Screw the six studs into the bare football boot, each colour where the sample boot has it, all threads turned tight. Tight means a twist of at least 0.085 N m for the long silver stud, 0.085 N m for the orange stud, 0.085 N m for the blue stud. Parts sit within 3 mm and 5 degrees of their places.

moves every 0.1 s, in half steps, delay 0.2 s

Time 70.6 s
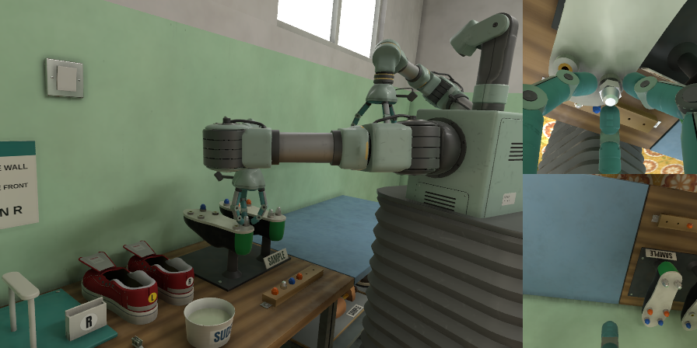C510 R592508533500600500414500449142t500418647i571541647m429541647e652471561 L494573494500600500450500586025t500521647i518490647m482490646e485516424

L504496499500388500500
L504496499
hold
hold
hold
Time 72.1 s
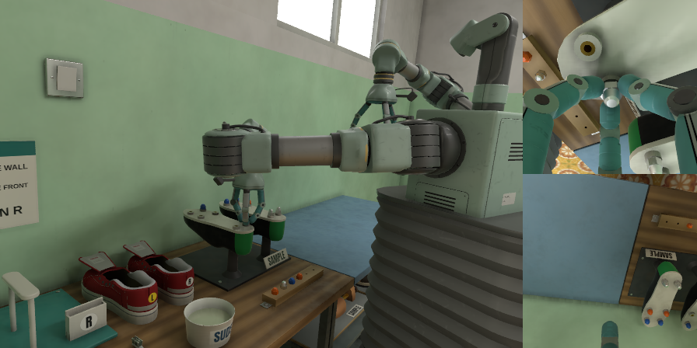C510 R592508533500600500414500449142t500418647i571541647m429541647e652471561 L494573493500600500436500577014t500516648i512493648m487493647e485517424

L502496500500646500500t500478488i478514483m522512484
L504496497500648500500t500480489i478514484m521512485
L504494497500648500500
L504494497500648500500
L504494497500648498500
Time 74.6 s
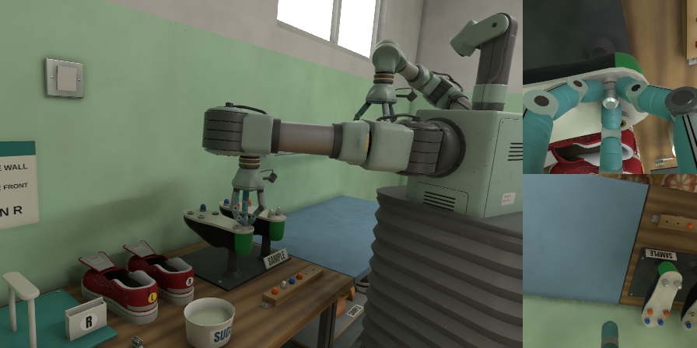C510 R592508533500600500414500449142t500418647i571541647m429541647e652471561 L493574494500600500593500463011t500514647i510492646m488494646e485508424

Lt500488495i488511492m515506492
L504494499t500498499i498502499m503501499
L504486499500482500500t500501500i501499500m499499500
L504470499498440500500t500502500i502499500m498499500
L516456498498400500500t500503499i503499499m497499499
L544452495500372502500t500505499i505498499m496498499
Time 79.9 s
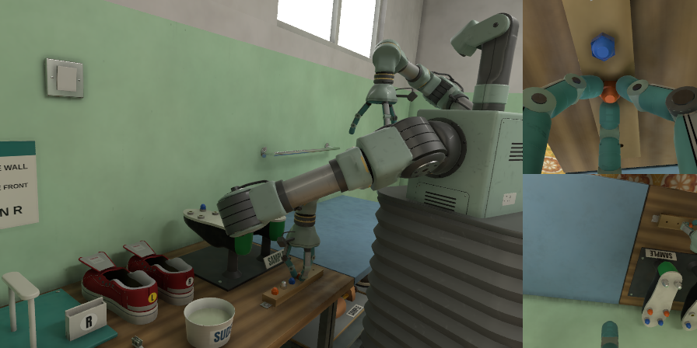C510 R592508533500600500414500449142t500418647i571541647m429541647e652471561 L534610487500600500404500528014t500515647i513493647m487492647e494550430

Lt500491496m511506494
hold
hold
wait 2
L502488500
L502472498500496500500
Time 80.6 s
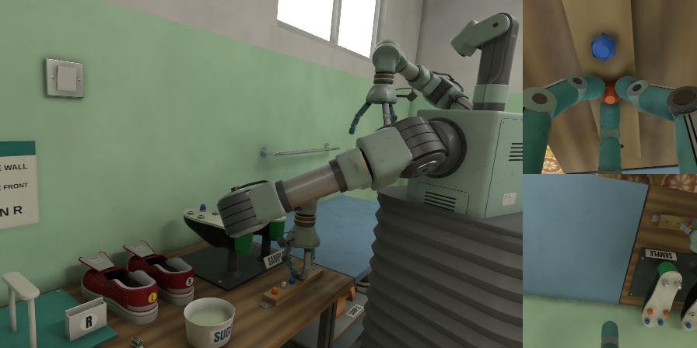C510 R592508533500600500414500449142t500418647i571541647m429541647e652471561 L535610487500600500404500528012t500514646i512493646m488493646e494550430

L500444500500474500500
L500414500500446500500
L494380503500420500500
L487352506500402500500e476434526
L476336512500394500500e470410529
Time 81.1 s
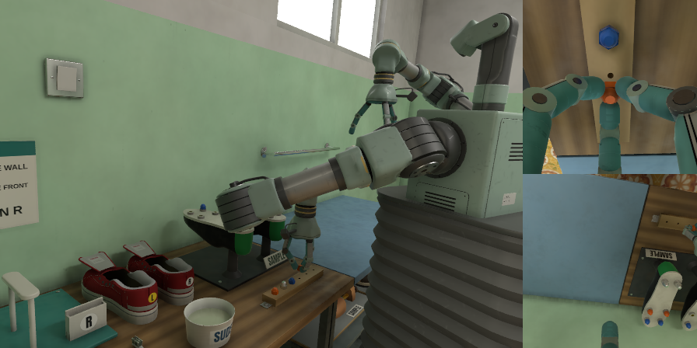C510 R592508533500600500414500449142t500418647i571541647m429541647e652471561 L534599487500600500400500507012t500514646i512493646m488493646e492546431

L460334516500390500500e469396523
L432352529500390500500e476404514
L403380542500388500500e480412503
L375420554500388500500e488434500
L358456561500388500500e492456499
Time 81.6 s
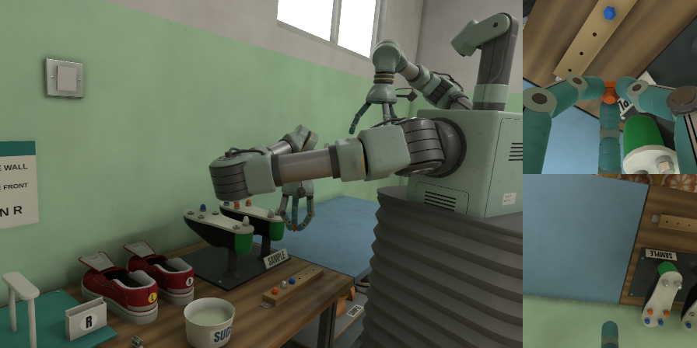C510 R592508533500600500414500449142t500418647i571541647m429541647e652471561 L522568493500600500426500433012t500514646i512493646m488493646e487529434

L346480567500390500500e498476514
L341492568500390502500e500480526
L339496568500390502500e503482544
L341498568500390502500
L356498561500390502500
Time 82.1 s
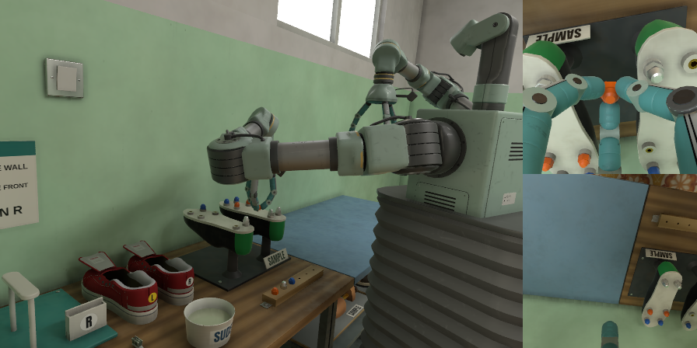C510 R592508533500600500414500449142t500418647i571541647m429541647e652471561 L492565506501600500491500400012t500514646i512493646m488493646e486522436

L375498554500390502500
L405498541501390504500
L434500529499394504500
L462500516499422504500
L483500507500454502500
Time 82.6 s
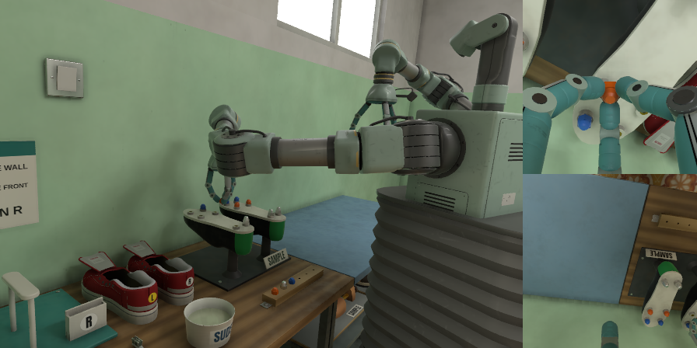C510 R592508533500600500414500449142t500418647i571541647m429541647e652471561 L470565515501600500560500420012t500514646i512493646m488493646e488521448

hold
hold
hold
hold
Lm509507495
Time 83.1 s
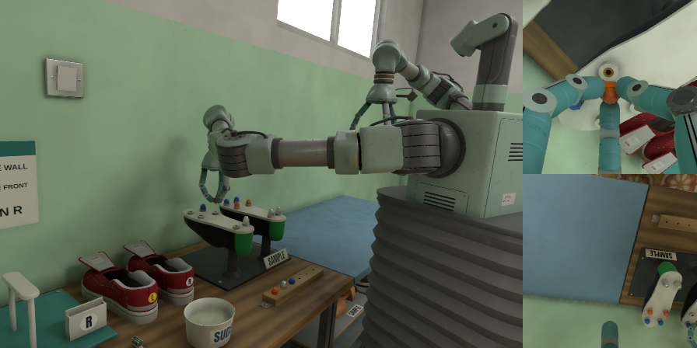C510 R592508533500600500414500449142t500418647i571541647m429541647e652471561 L468565516500600500570500429012t500514646i512493646m488493646e489521450

hold
L504496499
L504494499
hold
hold
L504496499
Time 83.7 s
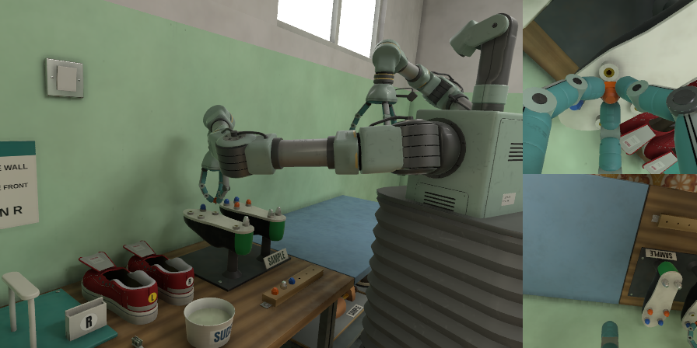C510 R592508533500600500414500449142t500418647i571541647m429541647e652471561 L468565516500600500570500429012t500514646i512493646m488493646e489521450

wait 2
L504512499500502500500
L504526501500504500500
L504534501500506500500
L502530500500508500500
L504522499
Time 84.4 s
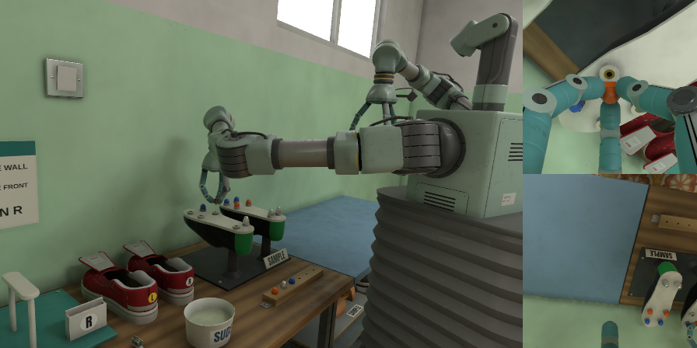C510 R592508533500600500414500449142t500418647i571541647m429541647e652471561 L469568516500600500569500428012t500514646i512493646m488493646e489523450

L502514500
L504508499500508502500
L504504499500518502500
L504502499500556500500
L504498499500598500500i492506495m511506494
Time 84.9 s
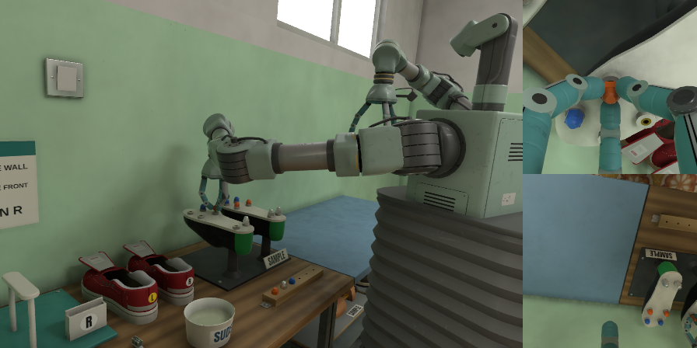C510 R592508533500600500414500449142t500418647i571541647m429541647e652471561 L468572516500600500565500424012t500514646i511493646m487493646e489525450

L506498499500630500500
L506498499500646500500
L506498499500652500500
L506498499500654500500
L506498499500654500500
